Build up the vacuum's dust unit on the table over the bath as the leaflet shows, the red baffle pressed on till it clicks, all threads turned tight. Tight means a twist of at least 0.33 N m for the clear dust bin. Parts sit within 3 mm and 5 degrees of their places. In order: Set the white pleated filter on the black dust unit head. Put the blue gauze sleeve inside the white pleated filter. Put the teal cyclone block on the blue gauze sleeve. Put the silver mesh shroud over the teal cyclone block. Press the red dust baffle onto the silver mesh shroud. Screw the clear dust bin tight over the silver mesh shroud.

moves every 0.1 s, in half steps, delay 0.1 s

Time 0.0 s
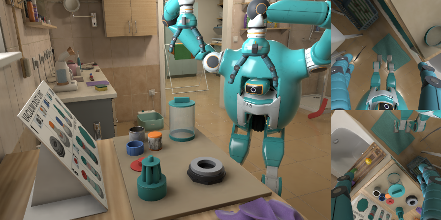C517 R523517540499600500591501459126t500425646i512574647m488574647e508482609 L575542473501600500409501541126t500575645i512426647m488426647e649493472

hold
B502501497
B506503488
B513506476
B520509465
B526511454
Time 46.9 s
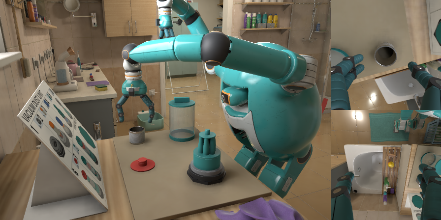C517 R500517560499600500538501408126t500425646i512574647m488574647e537482621 L470574477500600500400500508090t500554645i512447647m488447647e533510437

L499516498t500491500i500505500m500504500
L500534497t500493500m500504500
L500550497t500499500i500505500m500504500
L499554498i500505500m500504500
L500540500m500505500
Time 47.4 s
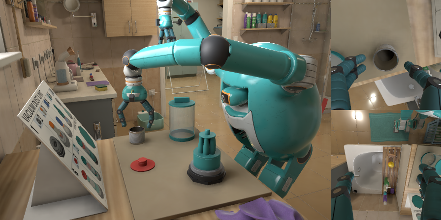C517 R500517560499600500538501408126t500425646i512574647m488574647e537482621 L470581477500600500400500508078t500546645i512452647m488451647e532513436

L500522500t500498500
Lt500501500m500501500
L500502500t500495500i500505500m500504500
Lt500498500i500501500m500501500
Lt500495500i500504500m500505500
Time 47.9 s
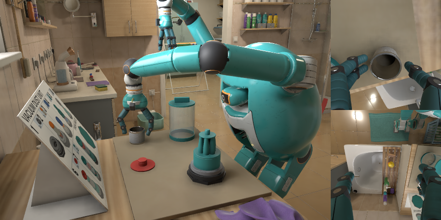C517 R500517560499600500538501408126t500425646i512574647m488574647e537482621 L470587477500600500400500508074t500547645i512456647m488455647e532516436

Li500504500
Lt500495500i500505500m500505500
Lt500495500i500505500m500505500
Lt500495500i500505500m500505500
Lt500495500i500505500m500505500
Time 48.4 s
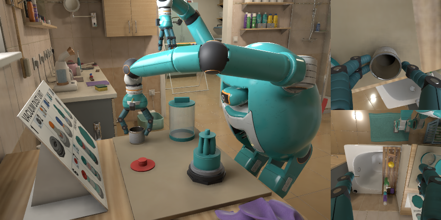C517 R500517560499600500538501408126t500425646i512574647m488574647e537482621 L470587477500600500400500508059t500539646i512463647m488462647e532516436

Lt500495500i500505500m500505500
Lt500500499i500501500m500501500
Lt500495499i500504499m500504499
Lt500489498i500508498m500508498
Lt500484497i500511498m500511498
L502496499e503490500
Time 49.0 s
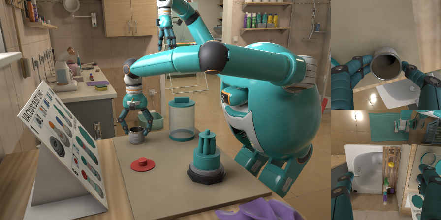C517 R500517560499600500538501408126t500425646i512574647m488574647e537482621 L470587477500600500400500508053t500536645i512466646m488466647e532516436

L508474491t500484497i500511498m500511498
L517448480500498500500t500485497
L536434461500496500500m500512498
L553432440500496500500
L560438430499496498500
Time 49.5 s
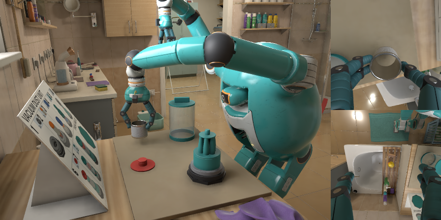C517 R500517560499600500538500408126t500425646i512574647m488574647e537482621 L474578472500600500400500507052t500535645i512467646m488466646e536509430

L562442426499496498500
L564444425500496497500
L565448426502496499500
L566450425500496500500e574470439
L565450424499496498500
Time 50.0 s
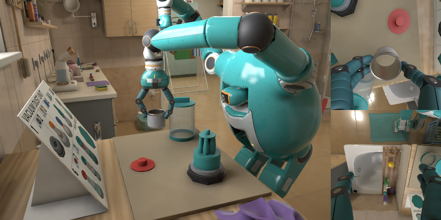C517 R500517560499600500538500408126t500425646i512574647m488574647e537482621 L491562453499600500400499503052t500535645i512467646m488466646e553499410

L567452422500496497500
L567456422500494497500
L567458422
L569462421499496498500
L569468418500496500500e587504463
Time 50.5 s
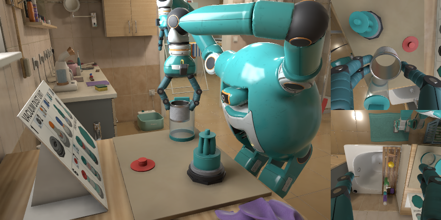C517 R500517560499600500538500408126t500425646i512574647m488574647e537482621 L510549432500600500400500499052t500535645i512467646m488466646e576495396

L566478421500496500500e584506469
L552498439499496498500
L531514464
L514516485
hold
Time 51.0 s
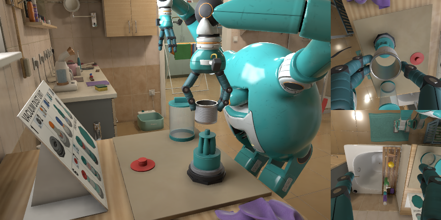C517 R500516560499600500538501408126t500425646i512574647m488574647e537482621 L525546415500600500400500495052t500535645i512467646m488466646e595498389

hold
hold
L499506498
L499516498
L499528498
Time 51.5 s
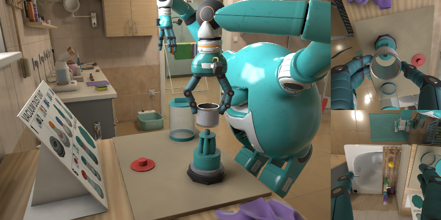C517 R500517560499600500538501408126t500425646i512574647m488574647e537482621 L525547414500600500400500495052t500535645i512467646m488466646e595499388

L500536500
L502534499
L500530500
L500536500
L500544500
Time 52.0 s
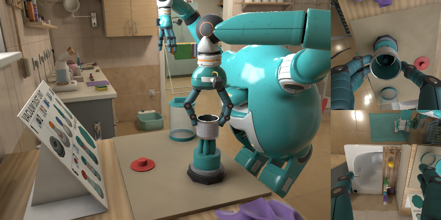C517 R500517560499600500538501408126t500425646i512574647m488574647e537482621 L525557414500600500400500495052t500535645i512467646m488466646e595501387

L500548500
L500546500
L500534500
L500518500
L500506500
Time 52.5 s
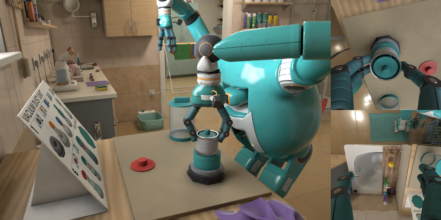C517 R500517560499600500538501408126t500425646i512574647m488574647e537482621 L525568414500600500400500495052t500535645i512467646m488466646e595504386

L500502500
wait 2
L500502500t500492499i500506499m500506499
Lt500501500i500501500m500501500
Lt500502500i500498500m500498500
Lt500503500i500497500m500497500
L500498500t500503500i500496500m500496500
L500492500t500507500i500492500m500492500
L500472500t500508500i500491500m500492500e504486505
L498454501t500506500
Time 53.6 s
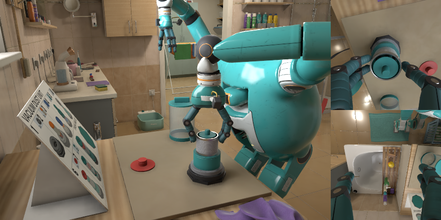C517 R500517560499600500538501408126t500425646i512574647m488574647e537482621 L525567414500600500400500495062t500540645i512462646m488461646e595505386

L491444504500498500500
L477444510500496500500
L449456518500496500500
L423476528500494500500
L412500533500494500500
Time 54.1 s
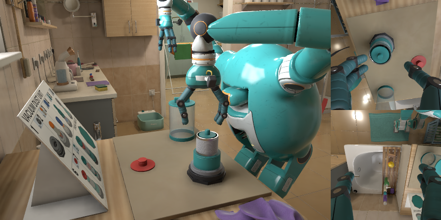C517 R500516560499600500538501408126t500425646i512574647m488574647e537482621 L520554416500600500400500493074t500546645i512455646m488456646e590500389

L411522534500494500500e416496538
L416540531500494500500
L417548529501494502500
L423558528500494503500
L428564527498494501500
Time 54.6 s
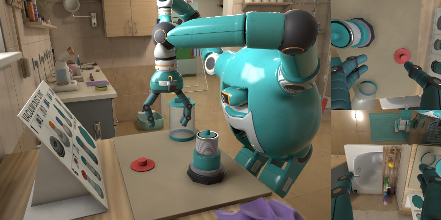C517 R500517560499600500538501408126t500425646i512574647m488574647e537482621 L499559424501600500401501488074t500546645i512455646m488455646e566501398

L434570525
L441570522501496502500
L456560515500496503500
L474544509500496503500
L489524506
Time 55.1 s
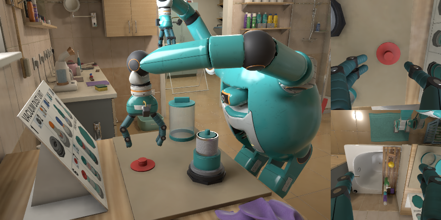C517 R500517560499600500538501408126t500425646i512574647m488574647e537482621 L480577430501600500401501483074t500546645i512455646m488455646e550510407

hold
hold
hold
L500514500t500491500i500509500m500509500
L498532501t500488500i500512500m500512500
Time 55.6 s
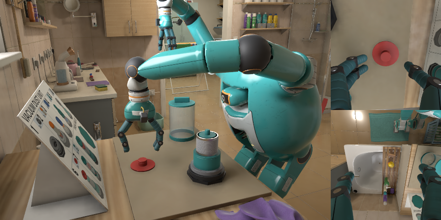C517 R500517560499600500538501408126t500425646i512574647m488574647e537482621 L478582431500600500402500482074t500546645i512455646m488456646e549512408

L500548500t500488500i500512500m500512500
L500552500t500499500i500501500m500501500e491520502
L500540500t500494499i500504499m500504499e491512504
L500520500t500498500i500501500m500501500
L500508500t500494500i500505500m500505500
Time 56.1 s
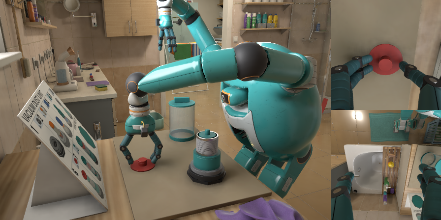C517 R500517560499600500538501408126t500425646i512574647m488574647e537481621 L478593431500600500402500482050t500534645i512466646m488467646e547516408

Lt500498501i500502501m500502501
L500500500499500498500t500497500i500502500m500502500
Lt500491498i500507499m500507499
Lt500485496i500511498m500511498
Lt500497500i500503500m500503500
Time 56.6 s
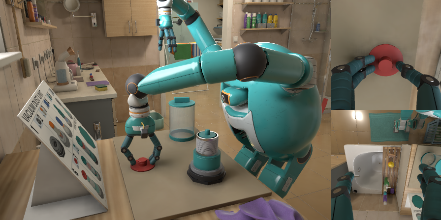C517 R500517560499600500538501408126t500425646i512574647m488574647e537482621 L478593431500600500402500482037t500526644i512472646m488472646e547517409

Lt500499502i500503501m500503501
Lt500500502i500502501m500502501
Lm500504501
Lt500496500i500504500m500505500
Lt500496500i500504500m500505500
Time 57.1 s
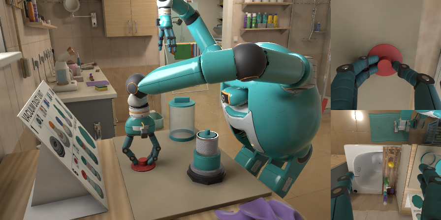C517 R500517560499600500538501408126t500425646i512574647m488574647e537482621 L478593431500600500402500482025t500521645i512478646m488478647e547517409

Lt500496500i500504500m500505500
Lt500500501i500499500m500501500
Lt500491496i500507498m500507497
Lt500481491i500514495m500515494
L500496500t500474486i500520492m500520491
L504470499500498500500t500476488
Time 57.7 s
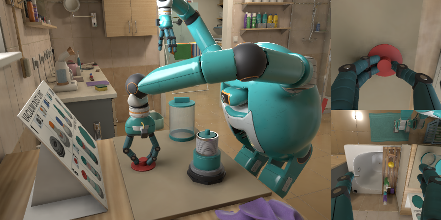C517 R500517560499600500538501408126t500425646i512574647m488574647e537482621 L478593431500600500402500482018t500517644i512481646m488482646e547517408

L510440497501496502500i500520493m500520492
L526420491501496502500
L542410483500496500500
L556408478500494500500
L565414476500494500500
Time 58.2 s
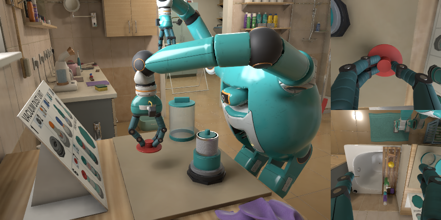C517 R500517560499600500538500408126t500425646i512574647m488574647e537482621 L485574428499600500402499479017t500516644i512481646m488482646e554508405

L572424473502494499500
L578430471500494497500
L584440469500494497500e579470469
L589448469500494500500
L594462465500494500500
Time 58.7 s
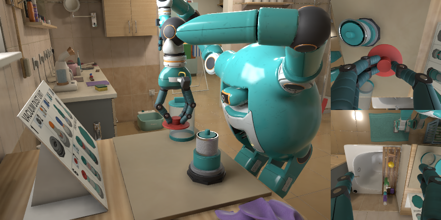C517 R500517560499600500538500408126t500425646i512574647m488574647e537482621 L504557422499600500404499474017t500516644i512481646m488482646e574498395

L594476465500496497500
L572496473500496497500
L547510482
L521512492
hold
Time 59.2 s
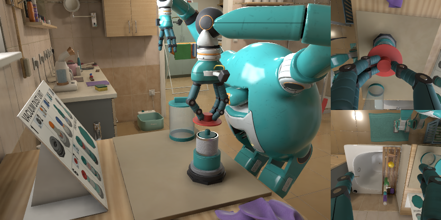C517 R500517560499600500538500408126t500425646i512574647m488574647e537482621 L525552414499600500405499470017t500516644i512481646m488482646e595499388

L500500500
L500500500
hold
L499506498
L496512498
L496516498
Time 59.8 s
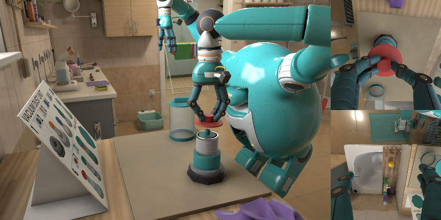C517 R500517560499600500538501408126t500425646i512574647m488574647e537482621 L525553414500600500405500470017t500516644i512481646m488482646e595500388

L499520498
L500522500
L501520502
L500516500
L500514500
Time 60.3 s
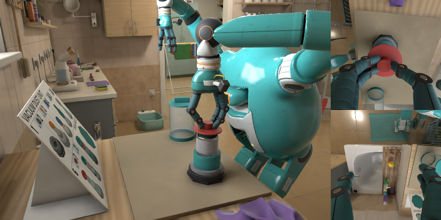C517 R500517560499600500538501408126t500425646i512574647m488574647e537482621 L525558414500600500405500470017t500516644i512481646m488482646e595501387

L500512500t500477489i500520491
L500510500
L500506500
hold
hold
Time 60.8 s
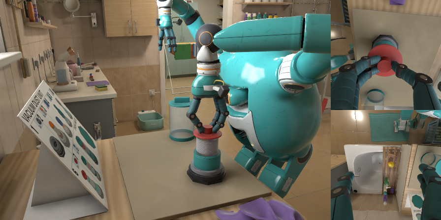C517 R500517560499600500538501408126t500425646i512574647m488574647e537482621 L525561414500600500405500470017t500517644i512482646m488483646e595502387

L500510500
L500518500
L500522500
L500526500t500476488i500518494
hold
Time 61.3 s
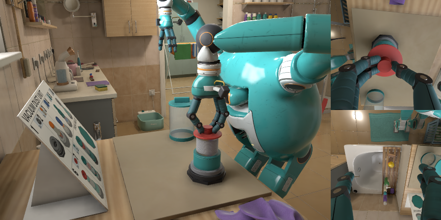C517 R500517561499600500538501408126t500425646i512574647m488574647e537482621 L525561414499600500405499470017t500517644i512482645m488483645e595502387

hold
L499516498
L499508498
L500504500
L500502500e506494501
hold
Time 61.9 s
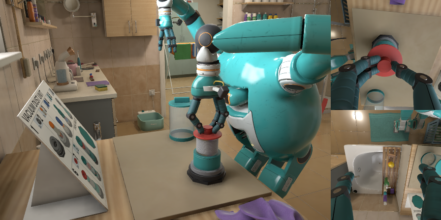C517 R500517560499600500538501408126t500425646i512574647m488574647e537482621 L525561414500600500405500470017t500517644i512482645m488483645e595502387

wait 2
Lt500487495i500510497m500510497
L500504500t500501500i500501500m500501500
Lt500501500i500499500m500499500
L499502498t500502500i500497500m500497500
Lt500503500i500496500m500496500
L500496500t500509500i500491500m500491500
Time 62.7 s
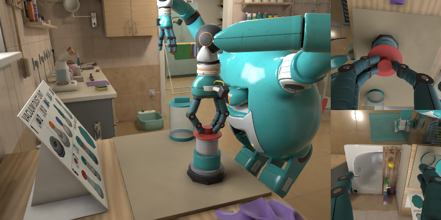C517 R500516560499600500538501408126t500425646i512574647m488574647e537482621 L525561414500600500405500470022t500519645i512480646m488481646e595502387

L502474499t500520500i500481500m500481500
L501454504t500525500i500475500m500474500
L496456528500498500500t500527501i500473501m500473501
L492466556500496500500t500525500i500474500m500473500
L487474582500496500500t500520500i500481500m500481500e458472524
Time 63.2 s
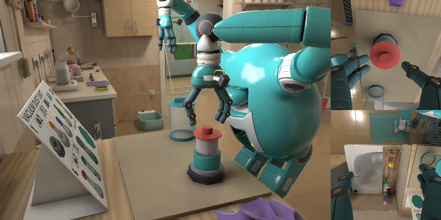C517 R500516560499600500538501408126t500425646i512574647m488574647e537482621 L525554416499600500405500469073t500545645i512455646m488456647e594500388

L484478602500494500500t500513500e448462534
L484480609502494499500t500507500m500495500
L483482610502494499500
L483486610500494500500t500500499
L484486609500494500500t500499500
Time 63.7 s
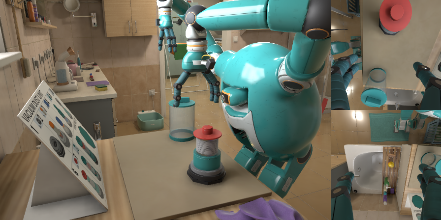C517 R500516560499600500538501408126t500425646i512574647m488574647e537482621 L520548443500600500407500464112t500566646i512436647m488436647e579491397

L484488609e440468563
L483490610503496500500e443468570
L483492610503494500500
L485498606502494499500
L489506583500496500500
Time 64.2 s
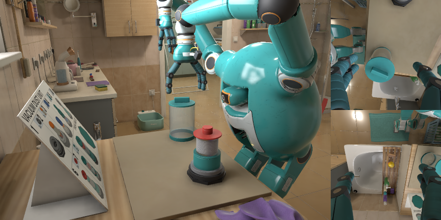C517 R500517560499600500538501408126t500425646i512574647m488574647e537481621 L516545470500600500408500460112t500565646i512436646m488436647e562483415

L492514553501498502500
L495510524
hold
L500500500
hold
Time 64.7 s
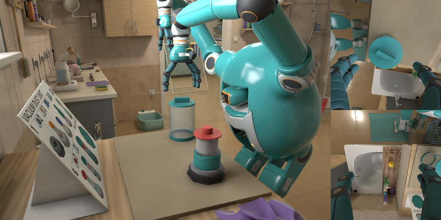C517 R500517560499600500538501408126t500425646i512574647m488574647e537482621 L513547485500600500409500458112t500565646i512436646m488436647e555482424

L500504500
L499524498
L499548496
L500568497
L500576500e483522498
